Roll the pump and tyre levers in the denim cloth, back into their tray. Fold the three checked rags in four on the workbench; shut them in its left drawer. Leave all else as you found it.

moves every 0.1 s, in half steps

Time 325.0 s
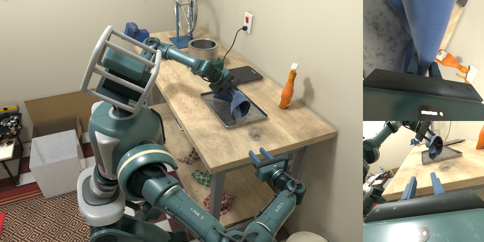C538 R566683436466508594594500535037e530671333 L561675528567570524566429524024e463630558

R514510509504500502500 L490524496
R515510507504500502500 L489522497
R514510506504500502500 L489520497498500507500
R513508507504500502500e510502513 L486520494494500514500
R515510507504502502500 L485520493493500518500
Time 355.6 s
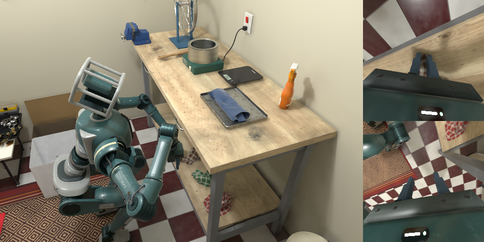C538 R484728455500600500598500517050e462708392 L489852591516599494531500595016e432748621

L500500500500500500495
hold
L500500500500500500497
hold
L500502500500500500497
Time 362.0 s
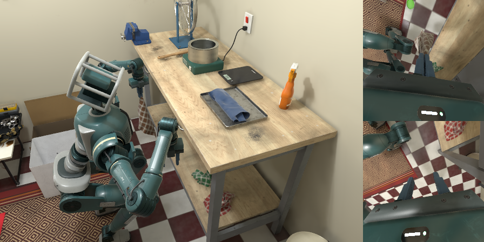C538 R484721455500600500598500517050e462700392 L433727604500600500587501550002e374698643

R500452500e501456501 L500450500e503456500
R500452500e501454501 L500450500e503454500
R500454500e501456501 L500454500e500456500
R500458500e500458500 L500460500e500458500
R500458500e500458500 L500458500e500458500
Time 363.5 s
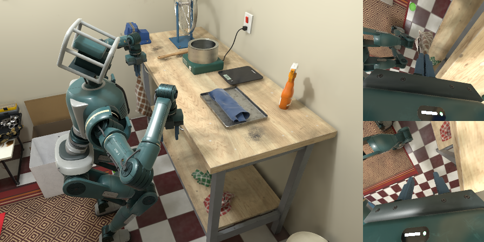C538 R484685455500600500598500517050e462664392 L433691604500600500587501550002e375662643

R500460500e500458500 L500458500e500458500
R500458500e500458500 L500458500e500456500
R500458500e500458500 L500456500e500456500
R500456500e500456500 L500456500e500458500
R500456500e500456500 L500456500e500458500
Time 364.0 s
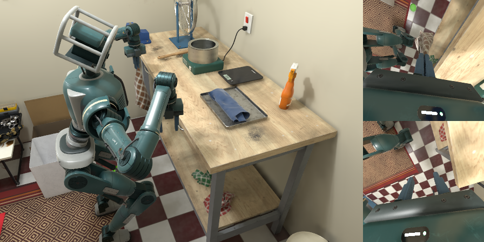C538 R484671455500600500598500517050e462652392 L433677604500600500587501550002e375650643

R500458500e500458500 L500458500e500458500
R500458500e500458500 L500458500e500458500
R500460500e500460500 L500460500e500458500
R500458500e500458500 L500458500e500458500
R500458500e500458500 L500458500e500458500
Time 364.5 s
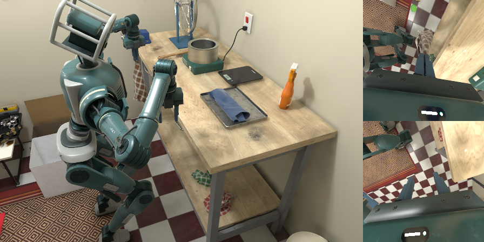C538 R484661455500600500598500517050e462640392 L433667604500600500587501550002e375639643

R500458500e500458500 L500458500e500458500
R500458500e500458500 L500458500e500458500
R500460500e500460500 L500460500e500458500
R500460500e500458500 L500458500e500458500
R500460500e499458499 L500460500e500458500
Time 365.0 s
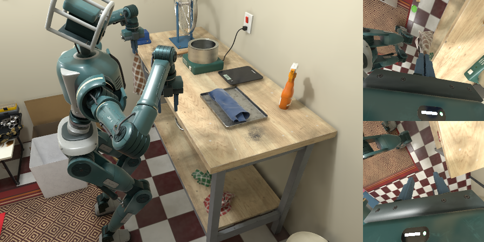C538 R484648455500600500598500517050e462628392 L433654604500600500587500550002e375627643

R500464500e497460497 L500466500e497460500
R500472500e497468497 L500472500e497466500
R500480500e499478499 L500478500e497476500
R500488500e500486500 L500488500e499486499
R500492500 L500492500
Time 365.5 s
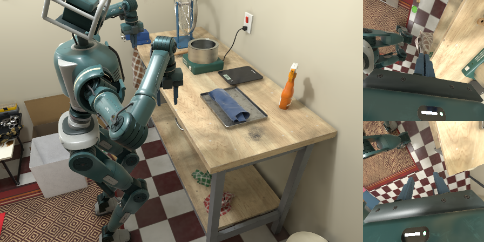C538 R484641455500600500598500517050e462621392 L433647604499600500587501550002e374619643

hold
hold
hold
hold
R498502507503500500495 L503498497
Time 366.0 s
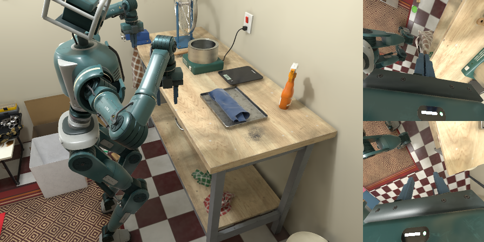C538 R484641455500600500598500517050e462620392 L433647604500600500587501550002e374619643

R498504516508500500500 L504494493499500499500
R497508528517500503495 L507490487494500497500
R492510541524500505495 L512486483493500496500
R492512549527500505500 L515482480492500494500
R493514554530500505500 L516480479490500493500
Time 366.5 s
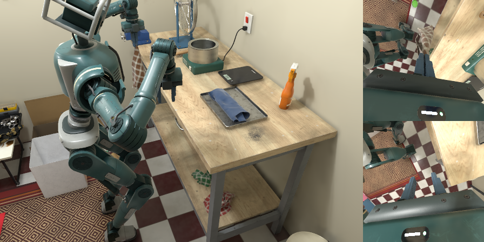C538 R483643463497599515598500517040e461622391 L435645601502600496587500550002e376617643

R492514558531500506500 L517480478489500494500
R492514558532500505500 L517480478490500496500
R493514556532500505500 L517482478492500494500
R490512556532500505500 L515482478490500493500
R492512558534500506500 L516480476489500494500
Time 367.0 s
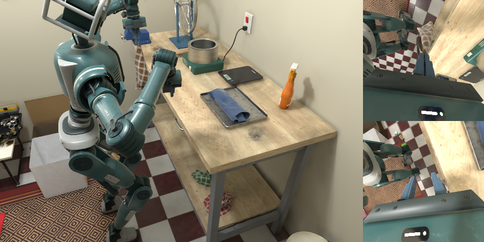C538 R480647480492589545598500517040e459626390 L440639594508599486587500550002e379614642

R493512556534500506500 L517480478490500496500
R493512554532500505500 L517480478492500494500
R492512555532500505500 L516480479490500493500
R492512558532500505500 L515480478489500494500
R493512556532500505500 L515480478490500496500
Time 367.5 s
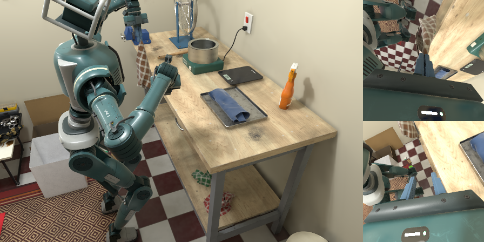C538 R478650494488572568598500518040e458629389 L444634589513597477587500550002e382612642

R492512555531500506500 L517480478492500494500
R492510552531500506500 L517480478490500493500
R490510554532500505500 L517480478489500494500
R492510552531500503500 L516480479489500494500
R493508548530500505500 L515482480492500494500
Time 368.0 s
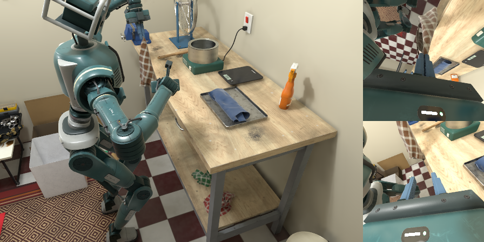C538 R476653511484545588598500518040e462629391 L449627582519593468587500550002e385610641

R493508542527500505500e525498517 L513484482493498496500
R495506530518500502500e521496516 L509488486494500497500
R498504518511500500500 L506494492
L503498497499500499500
R499500501
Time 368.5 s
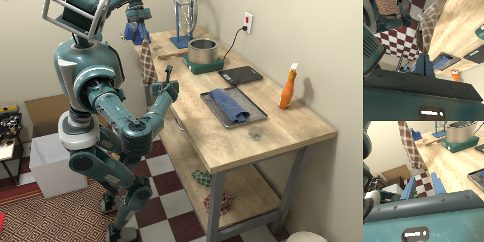C538 R475655518483531594598500518040e466629394 L451625579521591464586500550002e387608641

hold
hold
hold
hold
hold
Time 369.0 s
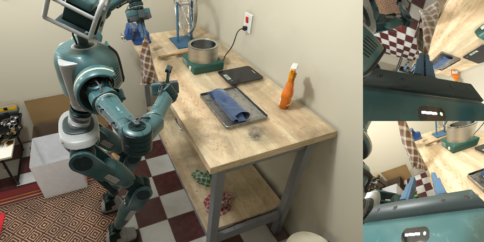C538 R475655518483531594598500518040e466629394 L451625579522591464586500551002e387608641

hold
hold
hold
hold
hold
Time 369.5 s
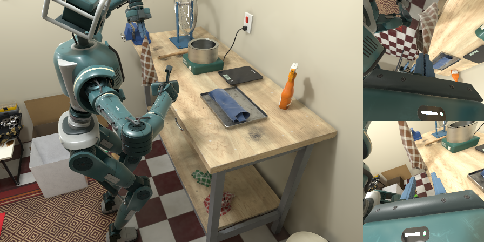C538 R475655518483531594598500518040e466629394 L451625579522591464586500551002e387608641

hold
hold
hold
hold
hold
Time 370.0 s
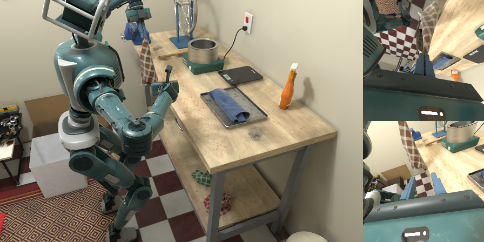C538 R475655518483531594598500518040e466629394 L451625579522591464586500551002e387608641

hold
hold
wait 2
L500498500500496500500
L501498499500492500500
L503498500499484499500
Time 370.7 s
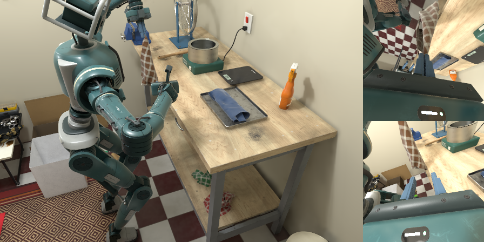C538 R475655518483531594598500518040e466629394 L452625579523591465584500554002e387608641

L506500500499478499500e489492497
L507498502500472500500
L506498500500470500500
L506500500500470497500
L507498502500470497500
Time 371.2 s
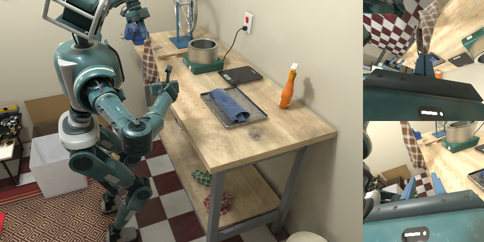C538 R475655518483531594598500518040e466629394 L453624579533590472566499575002e385606640

L506496503499470499500
L506498503500470500500
L507500502500468500500
L506498500500468500500
L504498502499470499500
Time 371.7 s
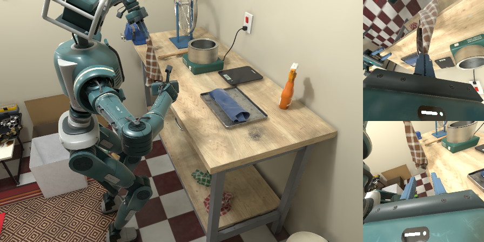C538 R475655518483531594598500518040e466629394 L455624579540590483541499591002e385604639

L506498503500470497500
L506498503501470499500
L504498502500470500500
L504498502499470499500e502478490
L504498502499470499500
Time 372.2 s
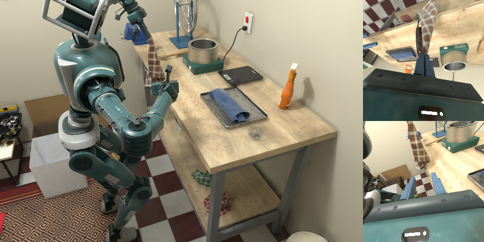C538 R475655518483531594598500518040e466629394 L456623580545589495513499599002e386600638

L504498502501468499500
L504498504501468499500
L503498503500470500500
L503498503500470500500
L504498502499470499500
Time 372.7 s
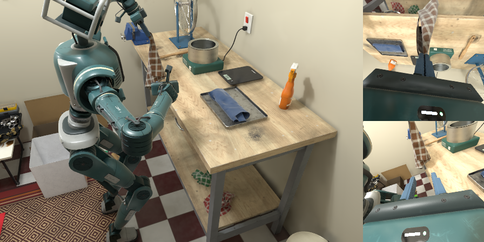C538 R475655518483531594598500518040e466629394 L457623581545589509483499599002e389594635

L504498502499470499500
L503498503501468499500
L503498503501470499500e507474482
L501498501500472500500
L501498501499476499500
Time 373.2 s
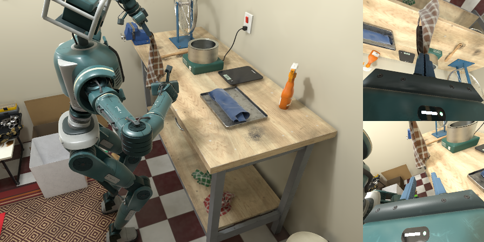C538 R475655518483531594598500518040e466629394 L458622581542588521456500590002e391587630

L501500501499482499500
L501500501500488500500
hold
hold
hold
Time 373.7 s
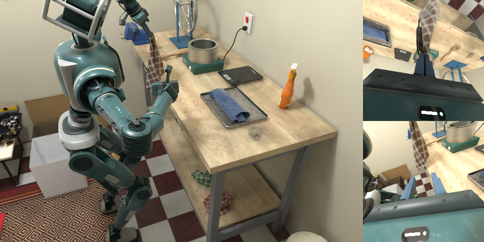C538 R475655518483531594598500518040e466629394 L458622581541588524450500586002e393586629

hold
hold
hold
hold
hold
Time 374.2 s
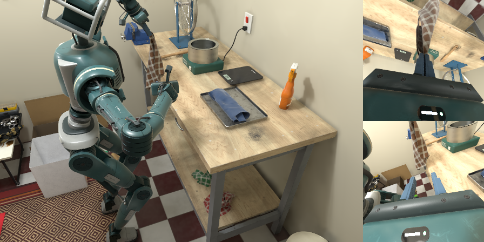C538 R475655518483531594598500518040e466629394 L458622581541588524450500587002e393586629

hold
hold
hold
hold
hold
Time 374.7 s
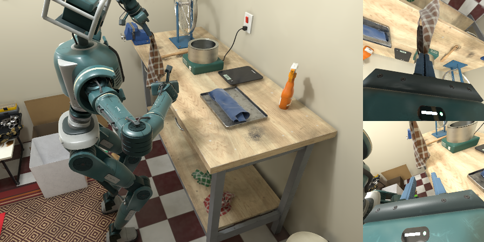C538 R475655518483531594598500518040e466629394 L458622581541588523450500587002e393586629

hold
hold
hold
R501502504500502500495 L503498500500496500500
R504502510 L508496503500492500500
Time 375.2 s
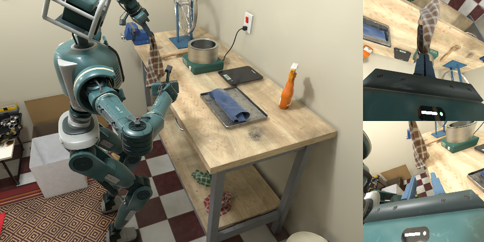C538 R475655519484531594599500517035e467629394 L459622581540588524448500585002e393585629

R507504519500504500495 L517492506500488500500
R508508526499508501495 L524488508499482501500
R509512533499510501500 L531486509499478501500
R511512537500512500500 L534486509500476500500
R511512537500512500500 L534484509500476500500
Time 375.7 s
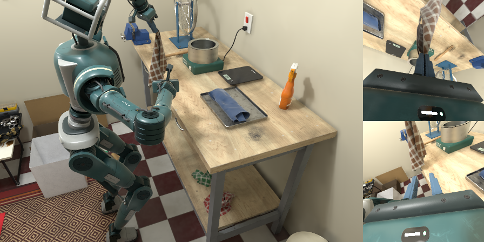C538 R477658527492531595600500509030e475625401 L466618584534589531433500574002e399581625

R508510537499512499500 L532484511499476501500e523478475
R511510537499512499500 L532484511499474501500
R512510536499512499500 L532482511499474499500
R512512536499512501500e530442571 L534484509499476499500
R512510536499512501500e527464566 L535484511499474501500
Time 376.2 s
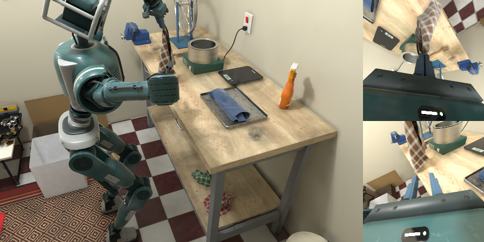C538 R480661537502533595600501498030e485605419 L475614587525590536417501556002e406577618

R512512536499512499500e526476561 L534482509499474501500
R509512536499510499500e523484561 L534484509500476500500
R508512537499510501500e521490557 L534484509500476500500
R509510536499512501500e520498553 L532484508500476500500
R509508533500510500500e517504544 L530484508499476501500
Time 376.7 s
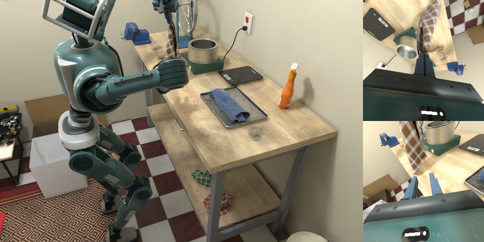C538 R483664547512534593599501487030e492601435 L485609589515590540406500535002e415574610

R508508528500508500500e513508537 L527486508499480501500
R505506520500506500500e509506527 L518492505500486500500
R503502511500504500500e505502517 L510496502501492499500
R501500504e501500507
Re500500503 L501498501
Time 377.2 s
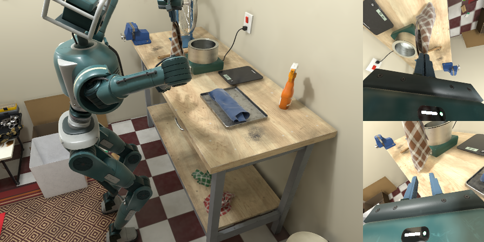C538 R484665551516534593599501483030e494602442 L488608590511591541403500526002e419573606

R500500500
hold
hold
hold
hold
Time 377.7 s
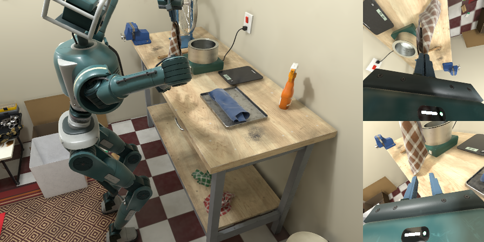C538 R484665551516534593599501483030e494602442 L488607590511591541403500526002e419573606

hold
hold
hold
hold
hold
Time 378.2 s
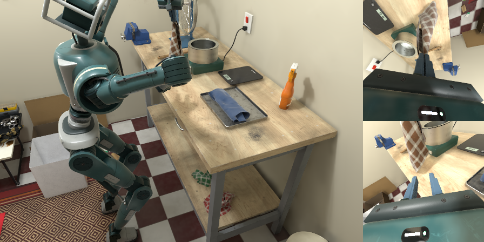C538 R484665551515534593599501483030e494602442 L488607590511591541403500526002e419573606

hold
hold
hold
hold
hold
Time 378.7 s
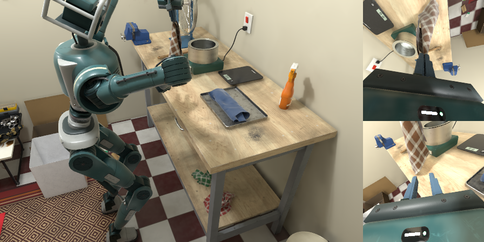C538 R484665551516534593599501483030e494602442 L488607590511591541403500526002e419573606

hold
hold
hold
hold
hold
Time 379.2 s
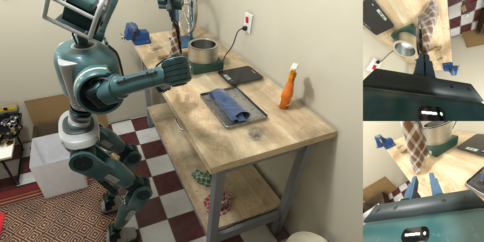C538 R484665551516534593599501483030e494602442 L488607590511591541403500526002e419573606

hold
hold
hold
hold
hold
